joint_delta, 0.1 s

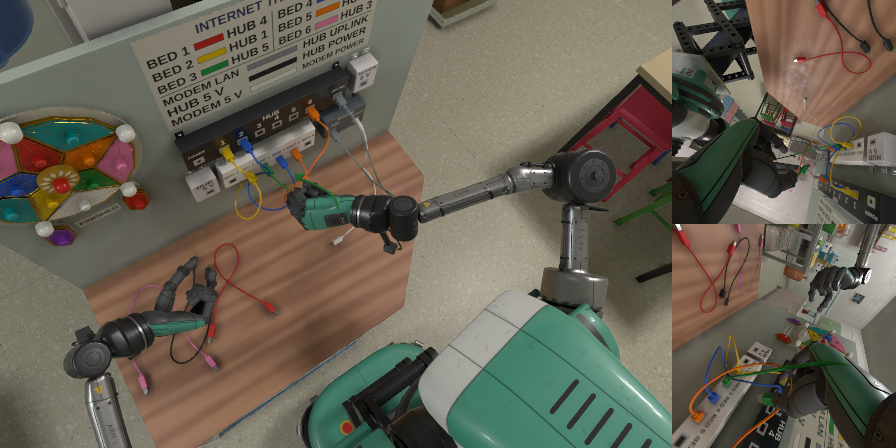R joints 134 35 -104 116 50 -39 -6, 563 47 343, 93 -2 -36, -1 100 -9, 11, tips 15 28 125, 15 64 126, 6 43 74, -10 40 66, -22 39 59. L joints 104 82 -78 93 -30 80 -16, 517 280 337, 60 -80 -1, 56 40 72, 18, tips 14 -24 125, 15 -69 125, 6 -44 74, -10 -40 66, -22 -39 60. Torso joints 193. Base. Camera 238 261 1099, 28 -29 -92, -55 -83 9

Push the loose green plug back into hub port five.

R526483485494507489444501t500500500i500500500m500500500r500500500l500500500 L500500500501500500500501t500500500i500500500m500500500r500500499l500500500 B500500500
